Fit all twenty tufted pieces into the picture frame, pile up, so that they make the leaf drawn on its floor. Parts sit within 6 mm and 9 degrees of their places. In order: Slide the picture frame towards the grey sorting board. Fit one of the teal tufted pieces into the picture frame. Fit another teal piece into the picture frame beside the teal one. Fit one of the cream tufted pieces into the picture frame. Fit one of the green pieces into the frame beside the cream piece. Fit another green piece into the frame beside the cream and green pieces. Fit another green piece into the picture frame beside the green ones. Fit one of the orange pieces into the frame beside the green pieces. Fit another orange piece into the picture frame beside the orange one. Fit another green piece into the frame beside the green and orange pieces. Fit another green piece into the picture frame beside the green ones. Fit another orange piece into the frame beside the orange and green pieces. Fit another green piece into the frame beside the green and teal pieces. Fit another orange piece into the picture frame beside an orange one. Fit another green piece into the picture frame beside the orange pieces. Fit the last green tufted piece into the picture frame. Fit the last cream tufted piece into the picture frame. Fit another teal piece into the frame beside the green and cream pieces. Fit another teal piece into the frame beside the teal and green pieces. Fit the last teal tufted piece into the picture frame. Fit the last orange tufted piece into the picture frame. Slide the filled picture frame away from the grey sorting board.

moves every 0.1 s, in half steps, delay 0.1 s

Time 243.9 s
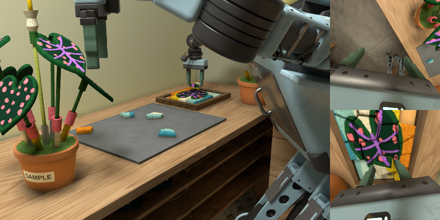C517 R540601686500600500416500554056e592512641 L467527417500600500497500600110e522505375

R549514562500528500500
R532510541502524499500
R519508525502516499500
R509506511500508500500
hold
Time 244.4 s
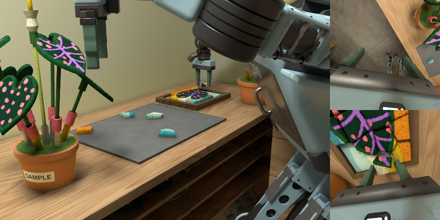C517 R550604699500600500429500570056e590515642 L467527417500600500497500600110e522505375

R500500500
R500500500502500499500
hold
hold
R501506497
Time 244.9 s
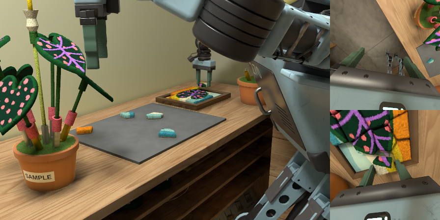C517 R550604699500600500429500571056e590515642 L467527417500600500497500600110e522505375

R502512495499500498500
R501518497
R497518499
R490512496
R485504491501500502500
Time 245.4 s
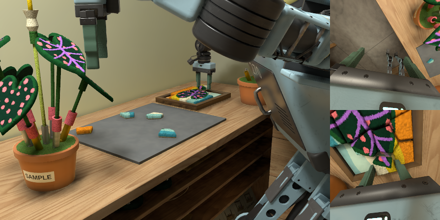C517 R550607698501600500429500571056e588516643 L467527417500600500497500600110e522505375

R491504493508500510500
R498504496518500517500
R504506498521500520500
R502504499519500520500e545488488
R500502500512500514500
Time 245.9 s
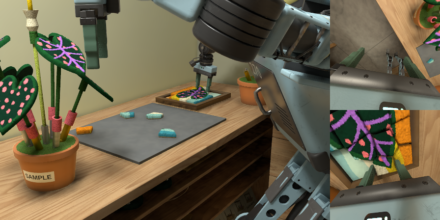C517 R549609697489599512430484570056e594513641 L467527417500600500497500600110e522505375

R499502503506500509517
R500500504
hold
hold
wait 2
R500494500
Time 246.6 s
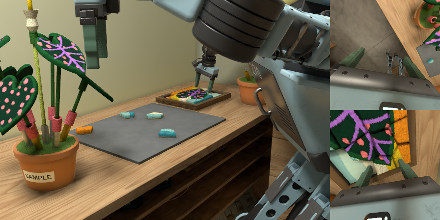C517 R549609698484597516431477569073e599512640 L467527417500600500497500600110e522505375

R500484500
R500474500
R499470498502500499484
R493476488
R483484474500500500500
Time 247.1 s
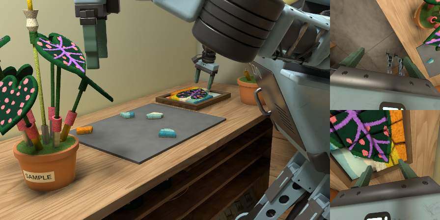C517 R548603697484597517431477569066e600510639 L467527417500600500497500600110e522505375

R471486456
R461482440e505480496
R448480420e502478495
R438480406e495480498
R436484401
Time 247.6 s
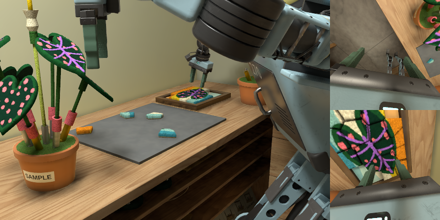C517 R538599681484597517431477569057e601504638 L467528417500600500497500600110e522505375

R434486402
R435492399
R435494399497502499500
R435498399495508498500e463526515
R435500399494518496500e449540518
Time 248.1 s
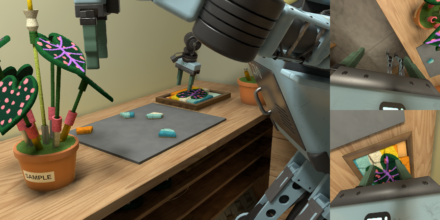C517 R520596655485597517432477570057e595502639 L467527417500600500497500600110e522505375

R435504399491528495500e437546519
R438508400489534494500e424552516
R437512398489536494500
R440516399489538494500
R438516400487538494500
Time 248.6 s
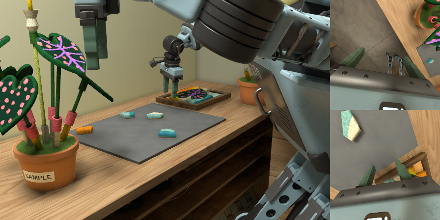C517 R503598628494599512453487587057e578515643 L467528417500600500497500600110e522505375

R442520405487536494500
R450520419488536496500
R461518436488534498500
R474514457491526499500
R485510474493518499500
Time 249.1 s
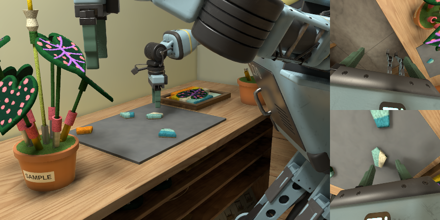C517 R490603606500600502483498599057e557530641 L467527417500600500497500600110e522505375

R495506487496510500500
hold
hold
hold
R501516502502500499500
R502530504502502499500e492502497
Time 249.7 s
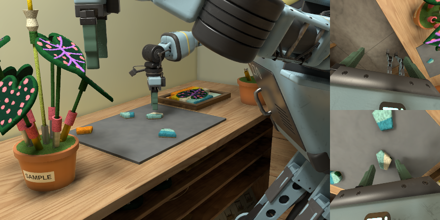C517 R489604604500600500490500599057e554532640 L467527417500600500497500600110e522505375

R501538502
R498534501
R502528499
R500516500
R500508500
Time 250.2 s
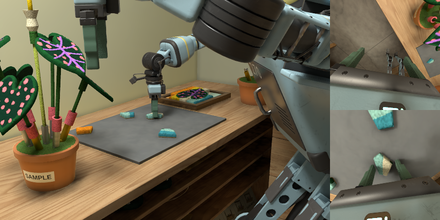C517 R489612604501600501491499600057e553534639 L467528417500600500497500600110e522505375

hold
hold
R500500500500500500486
hold
hold
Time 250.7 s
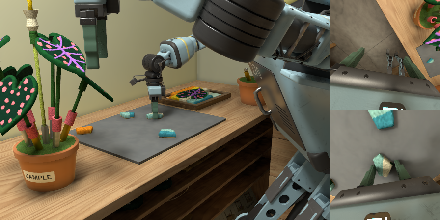C517 R489613604500600501491499600053e553534639 L467527417500600500497500600110e522505375

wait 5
R500498500
R500490500
R500482500
R500474500
R500470500
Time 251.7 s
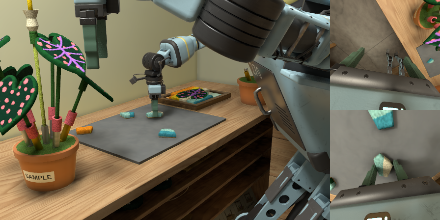C517 R489611604500600501490499600046e553534639 L467527417500600500497500600110e522505375

R500472500
R500480500
R500488500
hold
hold
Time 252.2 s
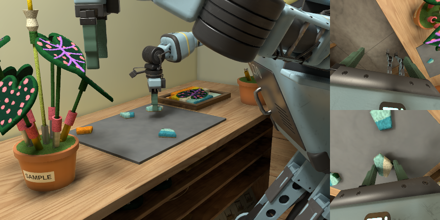C517 R489605604500600501491499600046e554532640 L467527417500600500497500600110e522505375

hold
R508496510500492500500
R518490523500484500500
R532484541500476500500
R543482554500470500500
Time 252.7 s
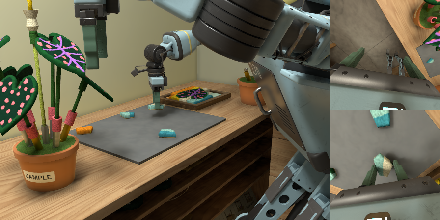C517 R491604607500600501485500599046e557530641 L467527417500600500497500600110e522505375

R556480570500468500500
R568480583500466500500
R573482589500466500500
R573484589500466500500e578446496
R571488590500466500500e574452491
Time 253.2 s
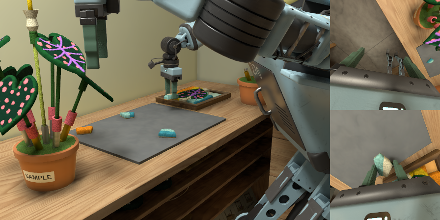C517 R508599628500600500454500589046e576516643 L467527417500600500497500600110e522505375

R571492590500466500500e566456488
R574496591502466499500e557462486
R574498591502466499500e552468485
R573502589500466500500e542478487
R571506590500466500500e534482488
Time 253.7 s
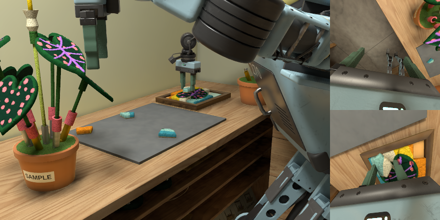C517 R528597652500600500429500570046e593505640 L467527417500600500497500600110e522505375

R573510589502466499500e529494491
R573512589502466499500
R570514588500466500500
R567518585500466500500
R557518572502466499500
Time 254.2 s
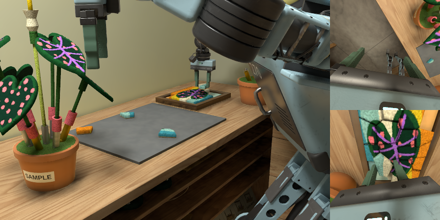C517 R547600676500600500411500545046e600504638 L467527417500600500497500600110e522505375

R544516556502468499500
R530512536502474499500
R517510521500482500500
R508506510
hold
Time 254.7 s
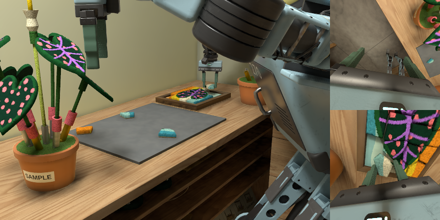C517 R557604687499600500403499524046e600507639 L467527417500600500497500600110e522505375

R500500500502500499500
hold
hold
R500506500499500498500
R502512499
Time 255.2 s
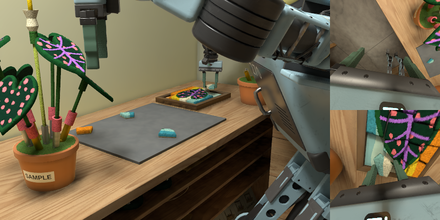C517 R557604687500600500403500524046e600507639 L467527417500600500497500600110e522505375

R502518499499500498500e497514503
R500518500
R497512497
R494504496501500502500
R497502497503500514500
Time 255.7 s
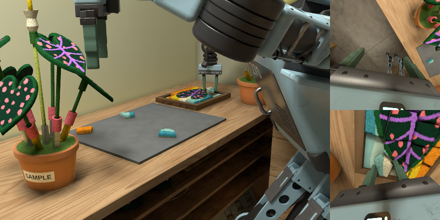C517 R557608687501600500403501524046e599510639 L467527417500600500497500600110e522505375

R502504499506500526500
R504506500506500532500
R503504501508500529500
R500502504506500519500
R496500510502500510500
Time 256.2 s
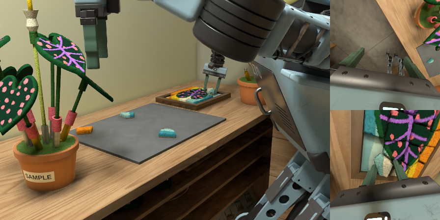C517 R557609687479598505405478523046e608511636 L467527417500600500497500600110e522505375

R496500510
R497500508500500500517
hold
hold
hold
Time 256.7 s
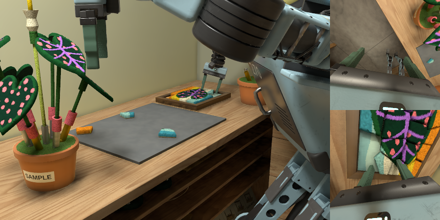C517 R556609688476597506406475523063e609512636 L467527417500600500497500600110e522505375

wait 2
R500492500
R500484500
R502476499
R499472498500500500497
R491478489
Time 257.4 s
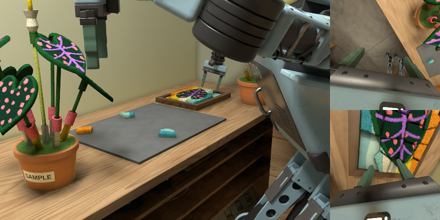C517 R556605688476597506406476523061e610511635 L467527417500600500497500600110e522505375

R479484476
R466488460
R453486443e497478497
R439484425
R432482411
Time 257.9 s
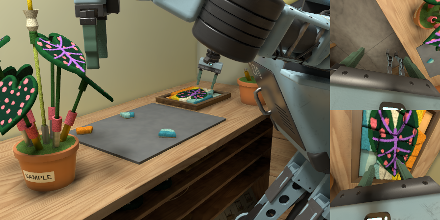C517 R549601680476597506406476523060e610505634 L467527417500600500497500600110e522505375

R432484402498500501500
R433488400e476480505
R435490399e475490508
R439490397498502501500e471496509
R443492396497512499500e464504512
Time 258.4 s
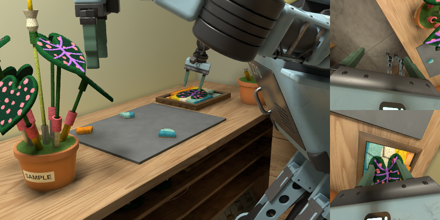C517 R529597652476597506406475523060e604498635 L467527417500600500497500600110e522505375

R446494394498524496500e457520517
R451498395498538494500e449536523
R453498394495548493500e437548526
R456500392493552494500e421558523
R461504388493554494500e413570520
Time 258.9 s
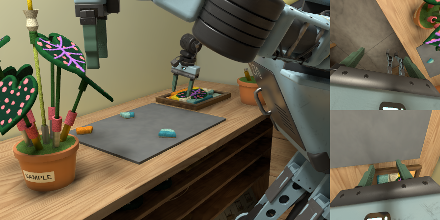C517 R516596624483598510416480550060e591505640 L467527417500600500497500600110e522505375

R465506387493554494500e405574515
R469506385493552494500
R470508385493552494500
R474514383491554493500
R476514382491554495500
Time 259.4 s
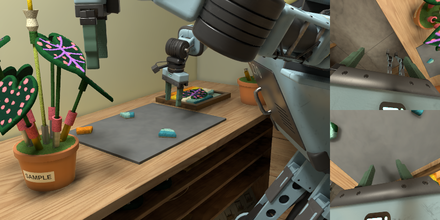C517 R507597593493599511448488585060e565524643 L467527417500600500497500600110e522505375

R480514381492552497500
R485516383490552497500
R486518387490552497500
R490516405491550499500
R493514425491548499500
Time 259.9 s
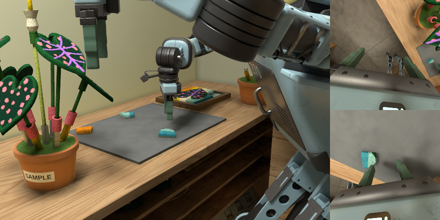C517 R502602562500600505493495600060e537543631 L467527417500600500497500600110e522505375

R497512450492538501500
R498508468494526502500
R498504486498514501500
R500502496
hold
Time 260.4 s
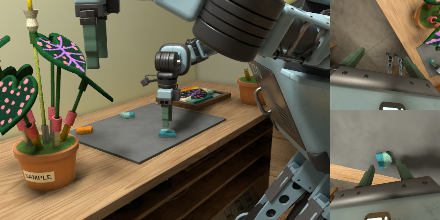C517 R501604552500600500519500598060e530551623 L467527417500600500497500600110e522505375

hold
R501516502498502501500
R500530500497502499500
R500538500e502508499
R500536500
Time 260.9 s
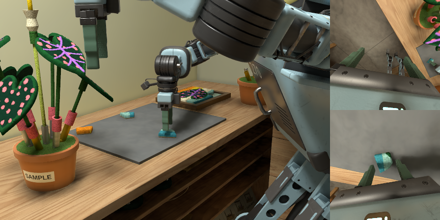C517 R501608552500600499520501598060e531552623 L467527417500600500497500600110e522505375

R498526501
R500516500
hold
R500502500
R500500500500500500486
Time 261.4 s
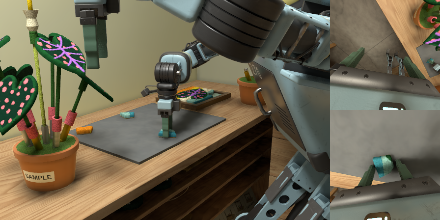C517 R501613553500600499520501598060e532554623 L467527417500600500497500600110e522505375

hold
hold
hold
hold
hold
hold
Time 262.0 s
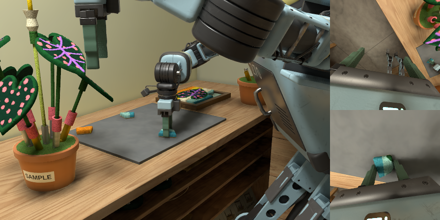C517 R501613553500600499520501598049e532554623 L467527417500600500497500600110e522505375

hold
R500498500
R500492500
R500484500
R500474500
R500468500
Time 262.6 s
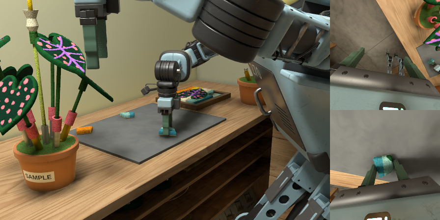C517 R501611552500600499520501598049e532553623 L467527417500600500497500600110e522505375

R498472501
R500480500
R500488500
hold
hold
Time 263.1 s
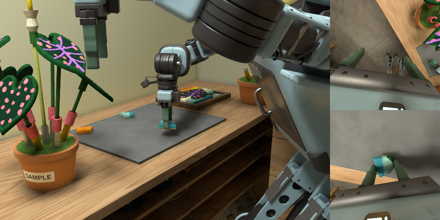C517 R501605553500600499520501598049e531551624 L467527417500600500497500600110e522505375

hold
R502496514500494500500
R504490531500488500500
R507486553501482502500
R510484573501478502500
R515482595500476500500
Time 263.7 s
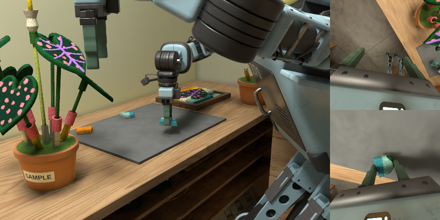C517 R502603559500600499512501599049e535547628 L467527417500600500497500600110e522505375

R519482611502476499500
R525482615502476499500
R530484615500476500500
R531486615500476500500
R536490615502476499500
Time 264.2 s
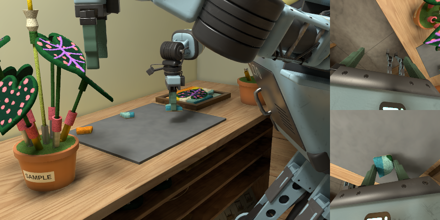C517 R507599584500600500492500600049e560529642 L467527417500600500497500600110e522505375

R540492613502476499500
R543494612500476500500e592432497
R549496610501476502500
R553498608501476502500
R556502607502474499500
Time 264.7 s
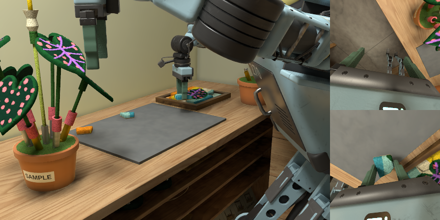C517 R519597617500600500469500595049e584509642 L467528417500600500497500600110e522505375

R560504605502474499500
R563506602502476499500e549472482
R567508600500476500500e543482485
R570512597500474500500e540488486
R572514594502474499500
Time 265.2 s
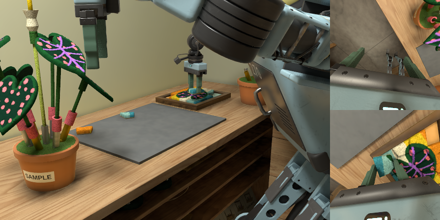C517 R535598645500600500448500586049e598499637 L467527417500600500497500600110e522505375

R573514589502476499500
R573516585500476500500
R565516571500476500500
R551514552502476499500
R534512536502482499500
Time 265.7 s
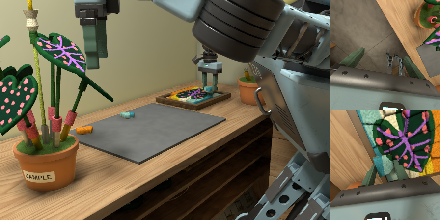C517 R555602668500600499431500572049e605499635 L467527417500600500497500600110e522505375

R520508522500488500500e509514501
R510506509500492500500
hold
hold
hold
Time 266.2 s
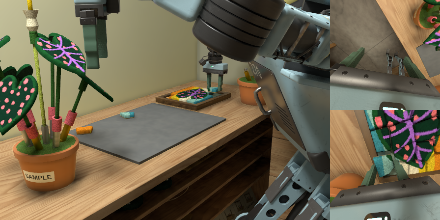C517 R560604673500600500423500564049e607501635 L467527417500600500497500600110e522505375

hold
R500506500502502499500
R501512502501502497500
R498518501
R498518501
R493512503
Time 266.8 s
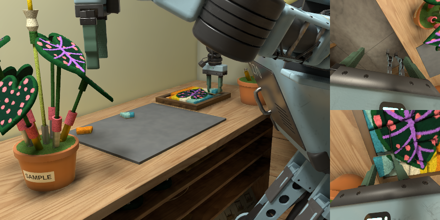C517 R560606673501600500424501565049e605502636 L467527417500600500497500600110e522505375

R485506506501500502500
R489504505508500510500
R497504503516500517500
R503502497513500516500
R501500493506500509518
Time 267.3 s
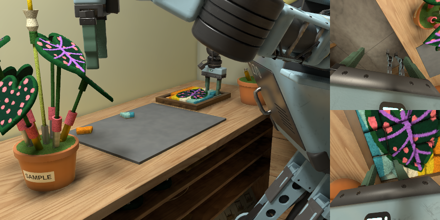C517 R558608674497600504424495565049e606502636 L467527418500600500497500600110e522505375

R500500496502500504500
hold
hold
hold
hold
R500492500
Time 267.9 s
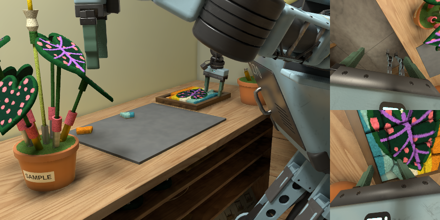C517 R558608673490599509425487564067e608501635 L467527417500600500497500600110e522505375

R500484500
R502476499
R499472498500500500489
R486476493e507494495
R474482483e497496499
